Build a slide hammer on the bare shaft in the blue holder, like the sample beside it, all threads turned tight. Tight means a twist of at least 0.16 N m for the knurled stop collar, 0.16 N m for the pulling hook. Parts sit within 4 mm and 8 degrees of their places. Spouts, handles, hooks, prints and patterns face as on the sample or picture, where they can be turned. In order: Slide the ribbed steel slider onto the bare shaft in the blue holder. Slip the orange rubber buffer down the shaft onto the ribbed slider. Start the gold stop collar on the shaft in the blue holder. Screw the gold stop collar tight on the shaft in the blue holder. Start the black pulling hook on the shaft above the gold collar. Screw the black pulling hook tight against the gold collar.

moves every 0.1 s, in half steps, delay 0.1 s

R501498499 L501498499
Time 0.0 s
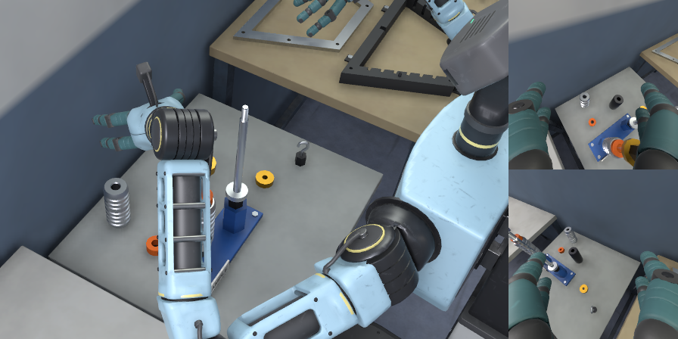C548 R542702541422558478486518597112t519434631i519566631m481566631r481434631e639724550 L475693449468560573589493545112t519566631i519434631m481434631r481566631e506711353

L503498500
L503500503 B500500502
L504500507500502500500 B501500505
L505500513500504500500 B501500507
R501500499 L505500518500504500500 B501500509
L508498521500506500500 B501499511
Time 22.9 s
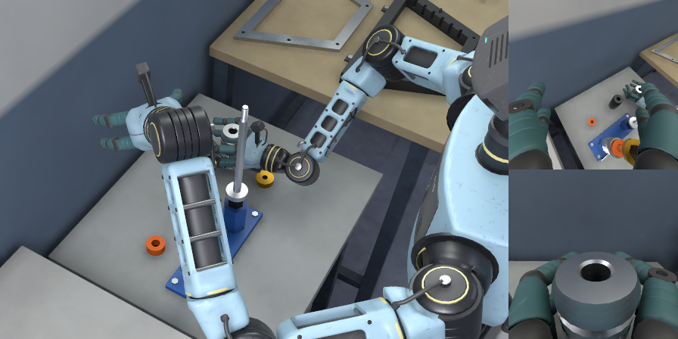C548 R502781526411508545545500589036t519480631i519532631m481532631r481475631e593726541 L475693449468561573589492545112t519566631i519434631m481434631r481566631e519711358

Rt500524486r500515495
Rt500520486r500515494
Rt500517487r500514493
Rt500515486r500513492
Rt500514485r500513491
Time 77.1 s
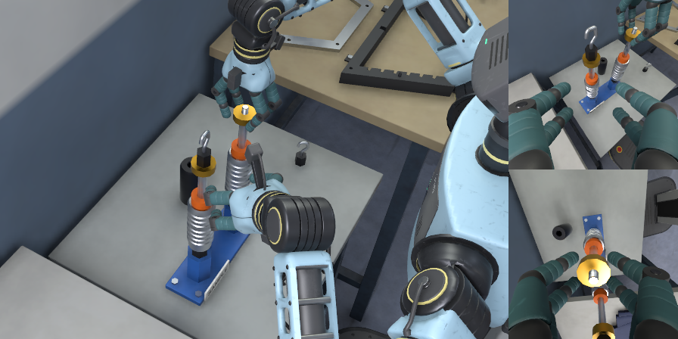C548 R516713476500600500587500450034t519475631i519525631m481525631r481475631e581659518 L513701418469564570591500541054t519535631i519465631m481465631r481535631e545708318

R503500500500370500500
R501500501500370500500
R503500503500370500500
R503498503500394500500
R504498501500436500500
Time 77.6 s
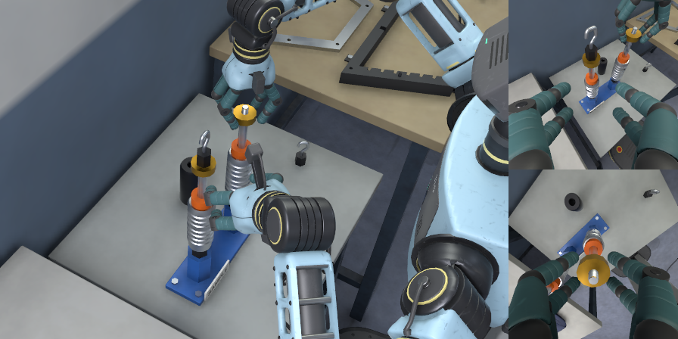C548 R516713476500600500590500543034t519475631i519525631m481525631r481475631e578664521 L513701418469564570591500541054t519535631i519465631m481465631r481535631e546708318

hold
hold
hold
hold
R501500501500504500500t500505500i500494500m500495500r500505500e501494496
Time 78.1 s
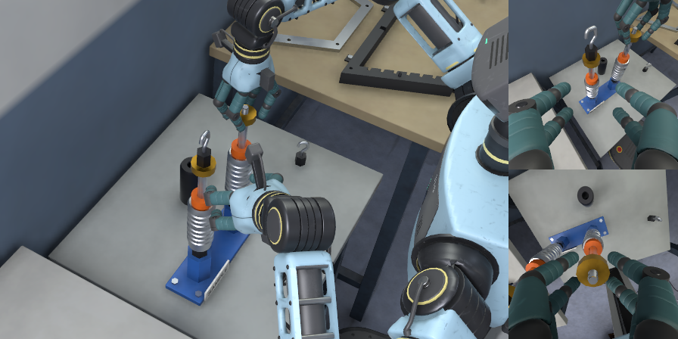C548 R516713476500600500575500566034t519475631i519525631m481525631r481475631e578666521 L513701418469564570591500541054t519535631i519465631m481465631r481535631e546708318

R501500501500508500500
R503498500500510500500t500505500i500494500r500505500
R503498500499512501500t500504500i500495500m500495500r500505500
R503498500499512501500t500502500i500496499r500504499
R503500503500516500500t500509497i500484494m500486495r500515495
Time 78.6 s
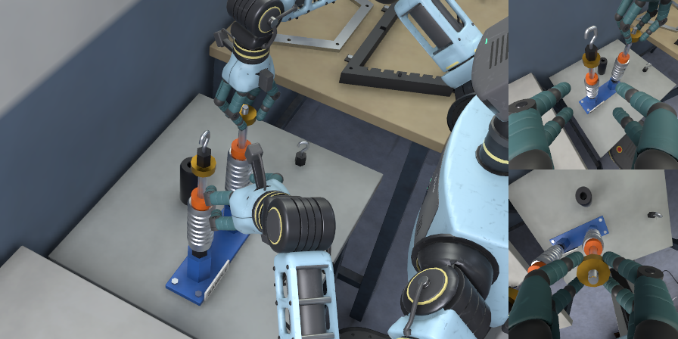C548 R516713476500600499579500562022t519481631i519519632m481520631r481481631e578665521 L513701418469564570591500541054t519535631i519465631m481465631r481535631e546708318

R503500503500546500500t499513495i500479491m500481492r500520492
R503500500500578500500t499510496i500483493m500485494r500516494
R503498500500602500500t500507497i500487495m500489496r500513495
R503498500500610500500r500512495
R503498503500614503500i500486495m500488496r500513495e511476485
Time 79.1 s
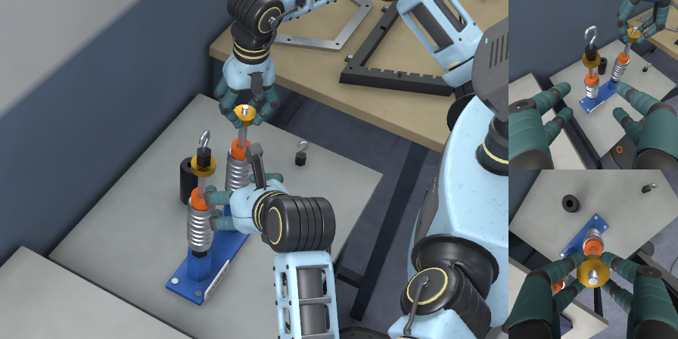C548 R516713476500600499598500519017t519484630i519516631m481517630r481483630e579663520 L513701418469564570591500541054t519535631i519465631m481465631r481535631e546708318

R504498501500614503500t499508497i500485494m500487495r500515494
R503498500499614501500t499509497i500484493m500485494r500516493
R501498501500614500500
R501498501500616500500
R503498503500612500500e509474478
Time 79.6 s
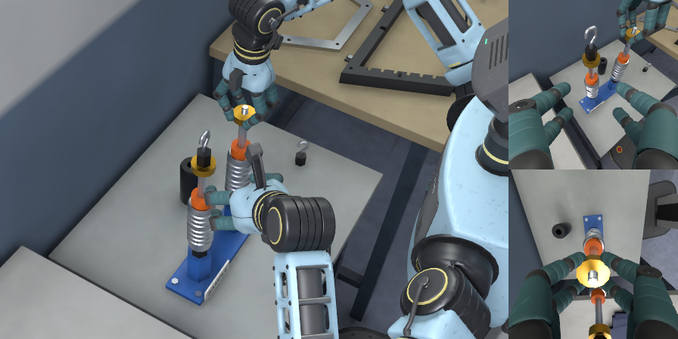C548 R516714476499600500579500439016t519484630i519516630m481517630r481483630e581658518 L513701418469564570591500541054t519535631i519465631m481465631r481535631e545708318

R504498501499594501500
R504498501499572501500
R501498501500556500500
R501498501500550500500t500506498i500490496m500491496r500510496
R501498501500548500500t500507498i500488496m500489496r500512496
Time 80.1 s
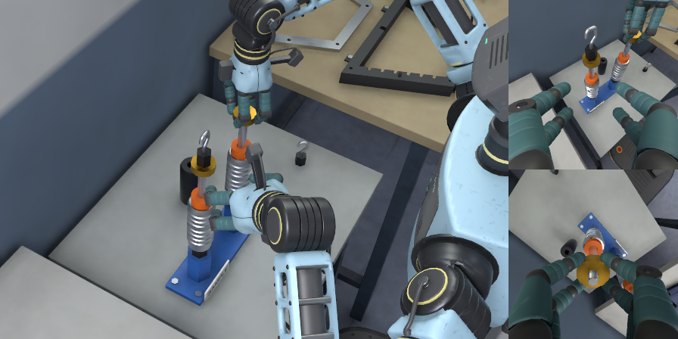C548 R516714476499600500529500404016t519483630i519516630m481517630r481484630e583654514 L513701418469564570591500541054t519535631i519465631m481465631r481535631e546708318

R503498503500548500500t500508497i500485494m500486495r500514494
R503498503500548500500t500510496i500482493m500483493r500517493
R503498503499550501500i500483493r500516493
R503498503500550503500
R503498503501550501500
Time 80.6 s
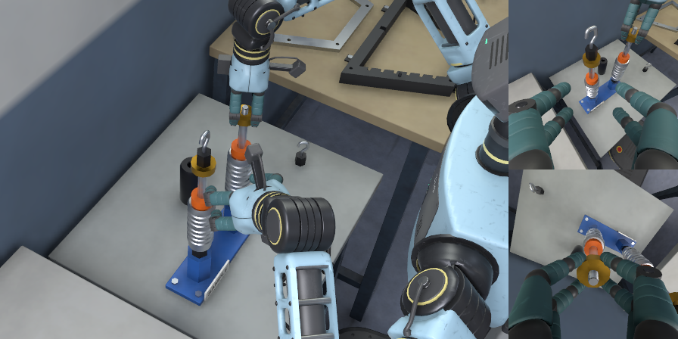C548 R516714476499600500494500400016t519484630i519516630m481517630r481484630e584652512 L513701418469564570591500541054t519535631i519465631m481465631r481535631e546708318

R503498503500550500500
R503496503500548500500
R503496503499536501500t499511496i500483493m500481492r500516493
Rt499513495i500482492m500479491r500517492
Rm500478490
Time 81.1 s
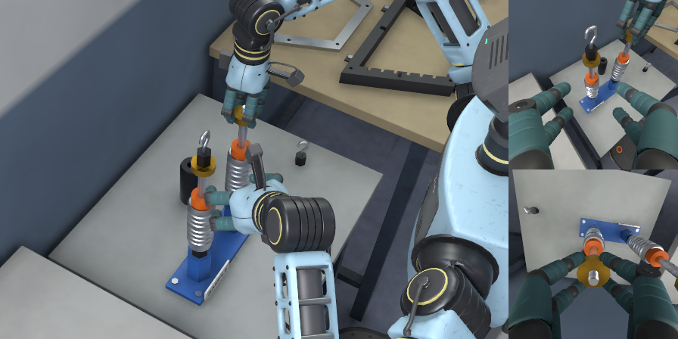C548 R516714476499600500466500406016t519482630i519515630m481519630r481485630e585651511 L513701418469564570591500541054t519535631i519465631m481465631r481535631e546708318

Rt500514495m500477490r500518492
Ri500481491
hold
Rt500507498i500490497m500488496r500509497
Rt499500500i500501500m500501500r500501500
Rt500498500i500502500m500502500r500498500
Rt500496500i500504500m500503500r500496500
Rt500493500i500509500m500506500r500490500
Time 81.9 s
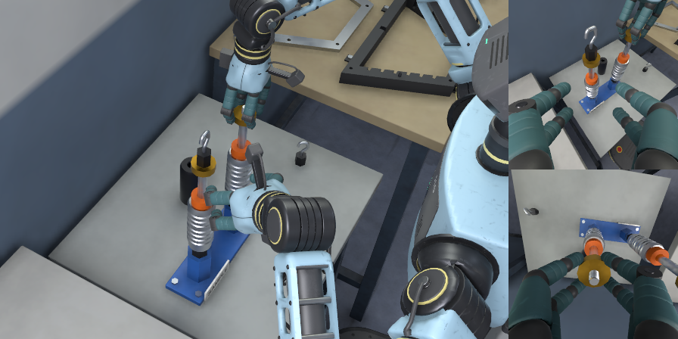C548 R516713476499600500465500406021t519481630i519517631m481521631r481484630e585650511 L513701418469564570591500541054t519535631i519465631m481465631r481535631e546708318

Rt500492500i500511500m500507500r500488500
Rt500495500i500512500m500504500r500489500
Ri500507500r500495500
R503490500500500500500t500500501i500501500r500500501
R506472500500496500500
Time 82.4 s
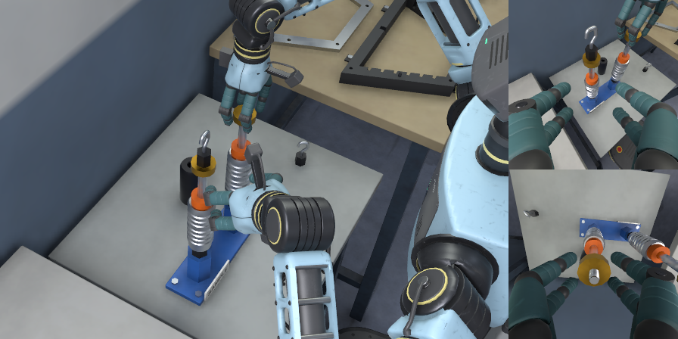C548 R516713476499600500462500407040t519473630i519529631m481527631r481471630e585650510 L513701418469564570591500541054t519535631i519465631m481465631r481535631e546708318

R506450503500492500500i500498500
R507432504500488500500
R519436523500472500500
R546456554500448500500
R565486580501426499500e559504574
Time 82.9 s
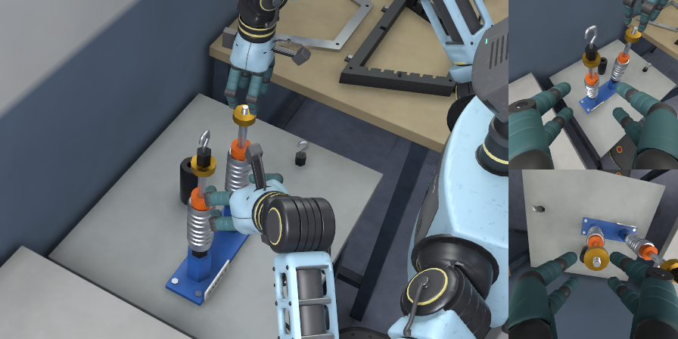C548 R517702478499600500473500404039t519473631i519528631m481527631r481473631e587649510 L513701418469564570591500541054t519535631i519465631m481465631r481535631e546708318

R574512591501410499500
R566534581501402499500
R553550563501398499500
R540562548501396499500
R534568540501396499500
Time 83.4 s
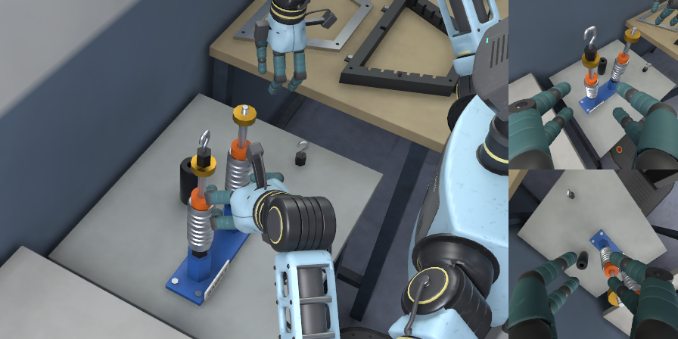C548 R531707494499600499540500408038t519473631i519528631m481527631r481473631e599653528 L513701418469564570591500541054t519535631i519465631m481465631r481535631e546708318

R531570537501396499500e519546547
R531570537503396500500e520544543
R532570536503396500500e521546542
R532570536503396500500e521548542
R531570534501398499500e520550538
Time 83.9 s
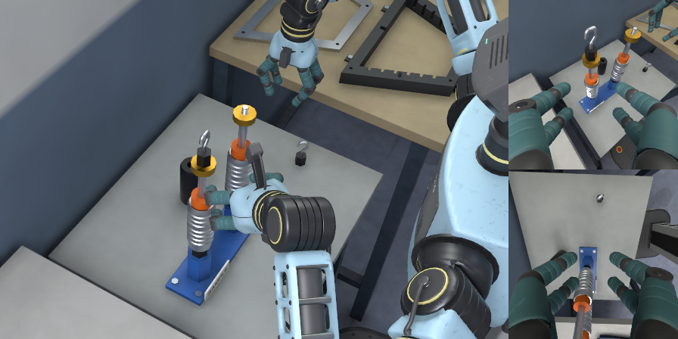C548 R537722503499600500593501463038t519473631i519528631m481527631r481473631e604663539 L513701418469564570591500541054t519535631i519465631m481465631r481535631e545708318

R529570536501398499500e524550536
R529568536500396500500e526546530
R529568536500396500500e528548529
R531570534500396500500e529548527
R532570536503396500500e529548525
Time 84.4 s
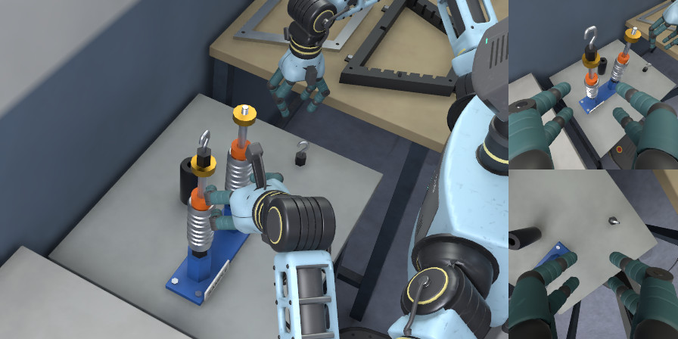C548 R543738510500600499592501538038t519473631i519528631m481527631r481473631e610674547 L513701418469564570591500541054t519535631i519465631m481465631r481535631e546708318

R531570534503396500500e530550523
R531568534501396501500e535556521
R531568534500398500500
R529570536501398499500
R529570536501396499500
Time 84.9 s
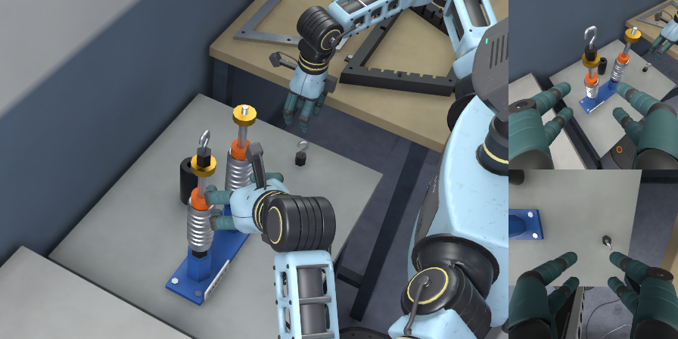C548 R549753518499600500539501592038t519473631i519528631m481527631r481473631e617685552 L513701418469564570591500541054t519535631i519465631m481465631r481535631e546708318

R529570536501396499500
R531568534500398500500
R529564533500402500500e533542506
R526554527501416501500e531540505
R521542522501436501500
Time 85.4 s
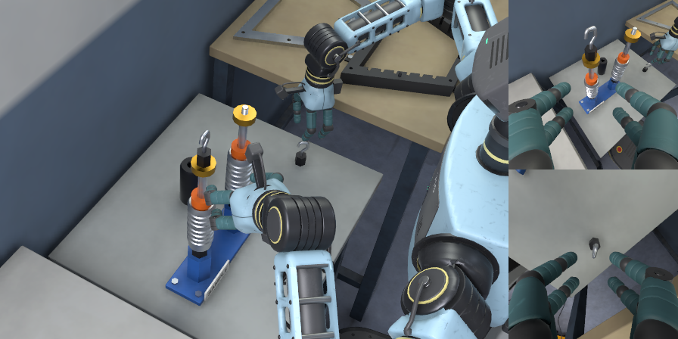C548 R555768526500600499466501594038t519473631i519528631m481527631r481473631e624694554 L513701418469564570591500541054t519535631i519465631m481465631r481535631e545708318

R513526515501458501500
R507512507
hold
R501500499
hold
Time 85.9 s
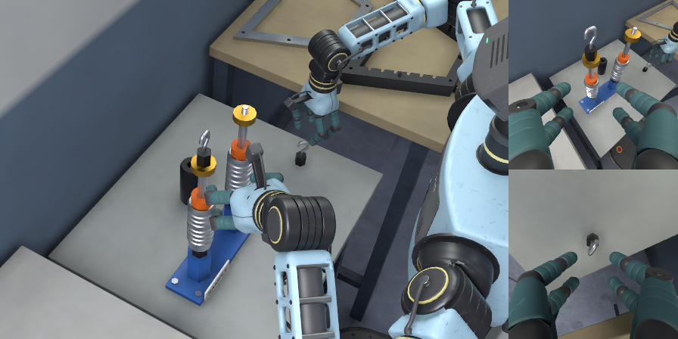C548 R557773528499600500444500583038t519473631i519528631m481527631r481473631e627698554 L513701418469564570591500541054t519535631i519465631m481465631r481535631e546708318

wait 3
R500498497
hold
hold
R501500499
hold
hold
R503516500
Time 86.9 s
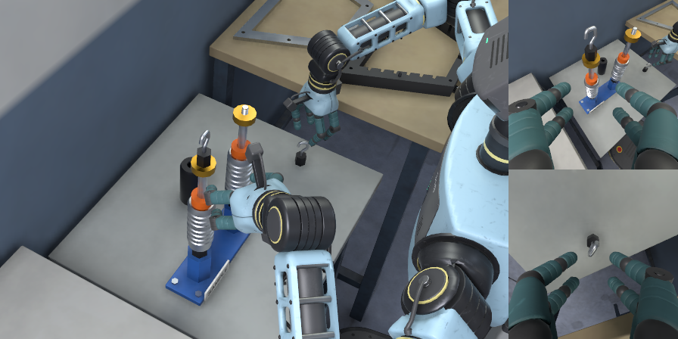C548 R557773528499600500444500583038t519473631i519528631m481527631r481473631e627698554 L513701418469564570591500541054t519535631i519465631m481465631r481535631e546708318

R503536500500502500500
R503554500500504500500
R503562500
R503564500500502500500
R501562499
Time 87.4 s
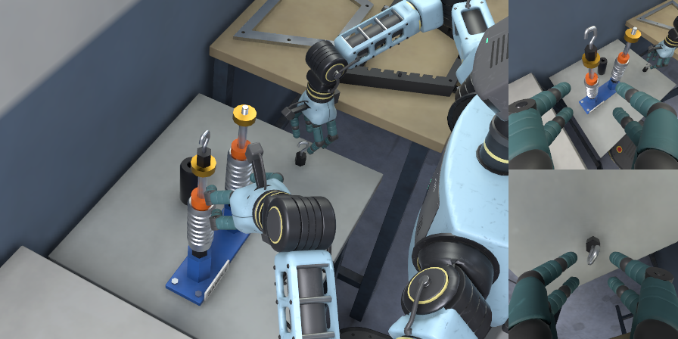C548 R557781528500600500445500584038t519473631i519528631m481527631r481473631e624699554 L513701418469564570591500541054t519535631i519465631m481465631r481535631e546708318

R501554499
R501546499
R503528500
hold
hold
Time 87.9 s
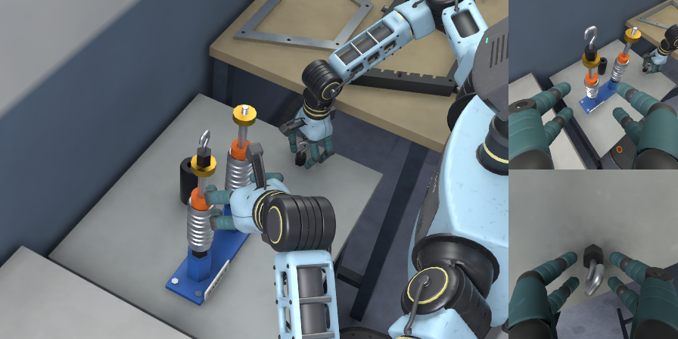C548 R557792528500600500446500584038t519473631i519528631m481527631r481473631e620702554 L513701418469564570591500541054t519535631i519465631m481465631r481535631e546708318

R501500499
hold
hold
Rt500512500i500489501m500489501r500512500
hold
Rt500508500i500489500m500489500r500508500
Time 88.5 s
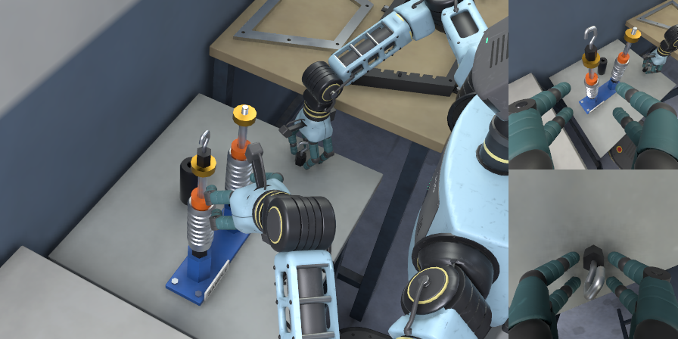C548 R557792528500600500446500584028t519479631i519523631m481523631r481478632e620702554 L513701418469564570591500541054t519535631i519465631m481465631r481535631e546708318

Rt500501500i500497500r500505500
Rt500509496i500486495m500488495r500512495
Rt500518492i500475488m500478489r500523489
R501490499t500520491i500471486m500477487r500524487
R501470499500502500500t500517493i500473487m500486492r500515492
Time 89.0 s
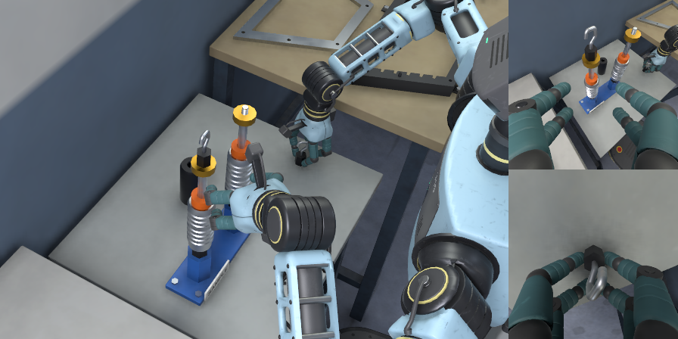C548 R557792528500600500446500584018t519484630i519518631m481506627r481494627e620702554 L513701418469564570591500541054t519535631i519465631m481465631r481535631e546708318

R498442496500506500500i500474487m500488493r500513493
R494410489500512500500i500474488m500488494r500512494
R485390475500520500500t500516494i500475488m500489494
R475380460500528500500
R466378449500534500500
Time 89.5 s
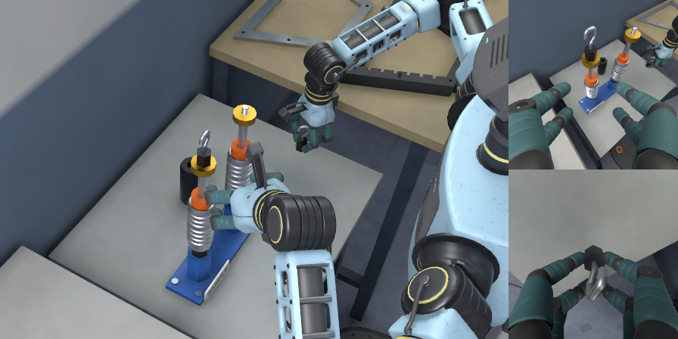C548 R556777525500600500453500588018t519484631i519518631m481506627r481495627e623699554 L513701418469564570591500541054t519535631i519465631m481465631r481535631e546708318

R461378442500536500500
R461380439500536500500t500515494i500476489m500490495r500511494
R461380439499536499500r500510494e440448485
R461382439499538499500i500477489r500510495
R461380439500538500500t500514494
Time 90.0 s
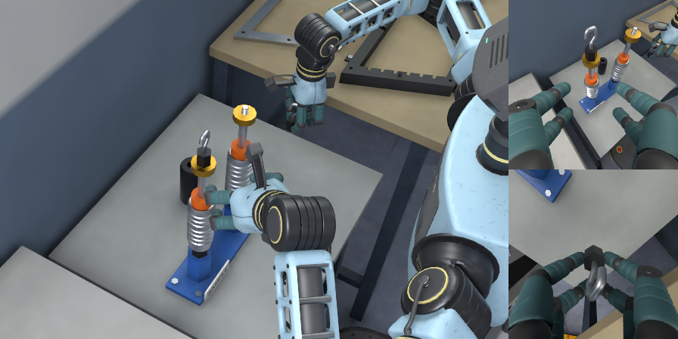C548 R547751513500600500478500598018t519484631i519518631m481506627r481494627e614692553 L513701418469564570591500541054t519535631i519465631m481465631r481535631e546708318

R461382439500538500500
R461382439500538500500
R461382439500538500500e441438458
R461382439499536501500t500515494i500475488m500489494r500511494e445434451
R461382439499536501500
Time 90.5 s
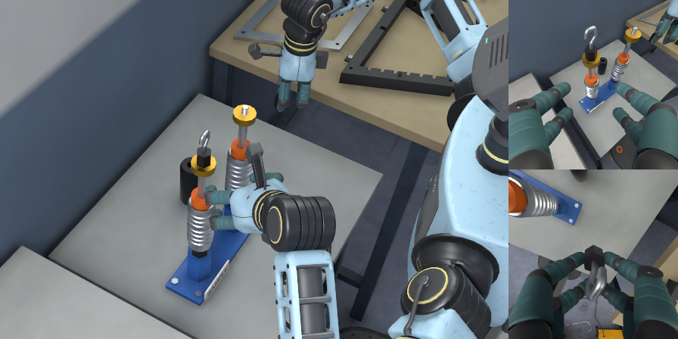C548 R538725500500600500506500600018t519484630i519518631m481506627r481494627e601679546 L513701418469564570591500541054t519535631i519465631m481465631r481535631e546708318

R461382439499536501500
R460390435500538500500
R455404428500538500500
R449432420500534500500
R445462416499530501500
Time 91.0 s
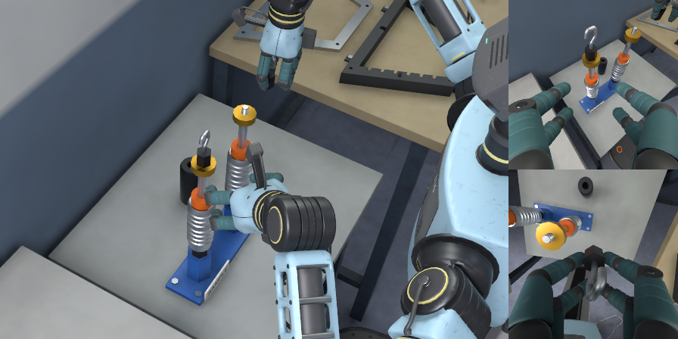C548 R528702486501600500534500594018t519484630i519518631m481506627r481494627e589666533 L513701418469564570591500541054t519535631i519465631m481465631r481535631e546708318

R452494428500524503500e452482431
R469518452500516503500
R485524475
hold
hold
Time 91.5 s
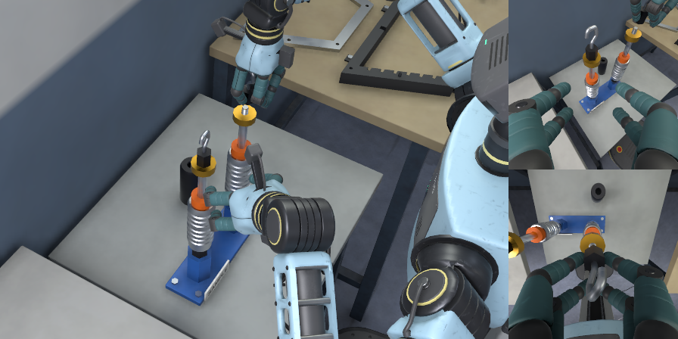C548 R520702474500600500546499589018t519484630i519518631m481506627r481494627e579662520 L513701418469564570591500541054t519535631i519465631m481465631r481535631e545708318

hold
hold
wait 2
R504500504
hold
hold
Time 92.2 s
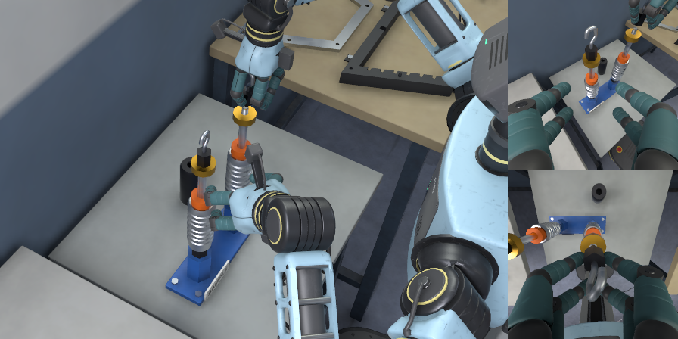C548 R520702474500600500546500589018t519484630i519518631m481506627r481494627e579662520 L513701418469564570591500541054t519535631i519465631m481465631r481535631e545708318

hold
hold
R503506500
R503512500500498500500
R503514503500482500500
R504512507500460500500
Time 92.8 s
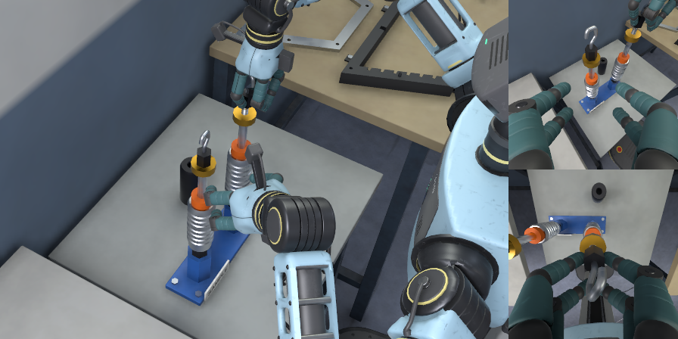C548 R520704474500600500545500589018t519484630i519518631m481506627r481494627e579663520 L513701418469564570591500541054t519535631i519465631m481465631r481535631e545708318

R505508513500432500500
R503506517500408500500
R501502517500394500500
R499500516500388500500e495518511
R500500514500388500500e495516509
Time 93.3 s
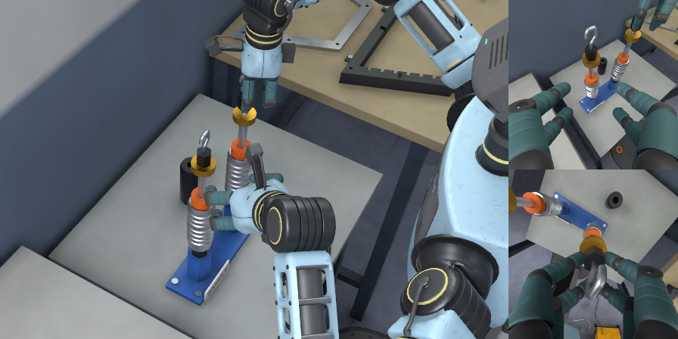C548 R520705476500600500488500599018t519484630i519518631m481506627r481494627e578667523 L513701418469564570591500541054t519535631i519465631m481465631r481535631e545708318

R500500514500386500500e495516509
R499500516500386500500e493520507
R495500517500386500500e490520505
R491500516500386500500e490518502
R486500512500390500500
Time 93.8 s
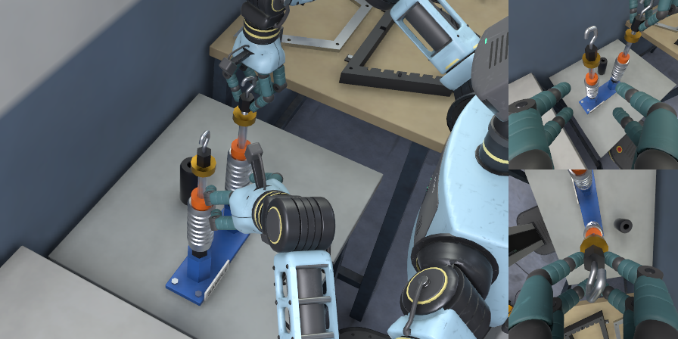C548 R519706480500600500418500557018t519484630i519518631m481506627r481494627e577671525 L513701418469564570591500541054t519535631i519465631m481465631r481535631e546708318

R489502506500406500500
R492502503500426500500
R496502499500454500500
hold
hold
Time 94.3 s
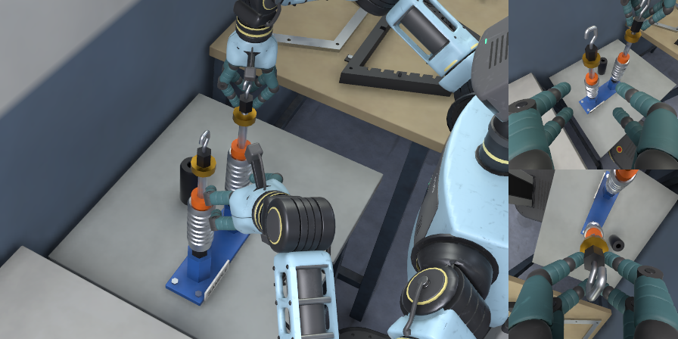C548 R516706481500600499400500503018t519484630i519518631m481506627r481494627e575674525 L513701418469564570591500541054t519535631i519465631m481465631r481535631e546708318

hold
hold
R503504503
R503510503
hold
R504504501500508500500
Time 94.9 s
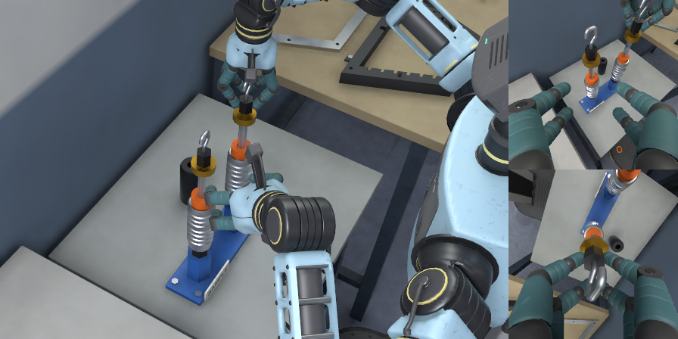C548 R516707481500600500400500502018t519484630i519518631m481506627r481494627e575674525 L513701418469564570591500541054t519535631i519465631m481465631r481535631e546708318

R510502498500544500500
R517502497500588500500i500474487r500512493
R520502494500620500500e513482504
R521502489500634500500e513480501
R518502487500638500500t500516494i500474487m500487493r500513493e511476497
